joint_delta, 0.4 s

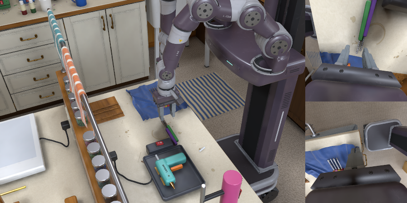R joints -5 20 54 103 -9 2 -77, 326 -168 821, 1 0 -100, -100 -2 -1, 2. L joints -16 43 20 97 0 19 -73, 437 84 845, 0 0 -100, 100 1 0, 40. Torso joints 733. Base. Camera 823 1033 1780, -25 -72 -64, -93 36 -4

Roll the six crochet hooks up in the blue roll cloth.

R500499501499499501501501 L580499505501498495422496 B500500500
